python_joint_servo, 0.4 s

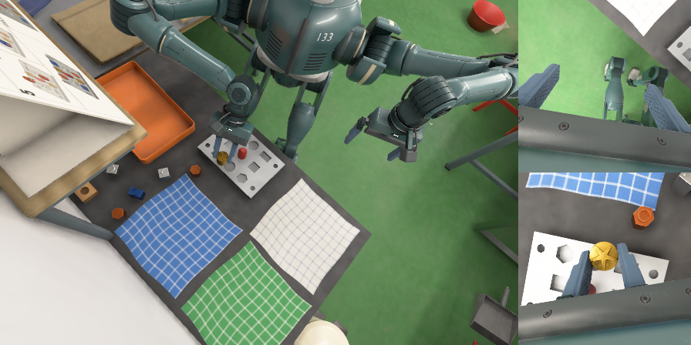R joints 108 32 -106 120 -110 77 92, 462 -85 84, 49 0 -87, 0 -100 1, 33. L joints 149 58 -123 114 -56 97 -131, 356 270 237, 0 0 -100, 0 -100 0, 110. Torso joints 253. Base. Camera 769 12 800, -39 2 -92, -33 93 16
right.servo_j([1.879, 0.550, -1.842, 2.086, -1.921, 1.341, 1.598])
right.gripper.move(0.033)
left.servo_j([2.609, 1.013, -2.144, 1.988, -0.978, 1.695, -2.283])
left.gripper.move(0.110)
torso.move(0.253)
base.move(0.000, 0.000, 0.000)

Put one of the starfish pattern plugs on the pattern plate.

right.servo_j([1.830, 0.481, -1.855, 2.072, -1.981, 1.320, 1.641])
right.gripper.move(0.028)
left.servo_j([2.609, 1.014, -2.144, 1.991, -0.979, 1.694, -2.283])
torso.move(0.254)
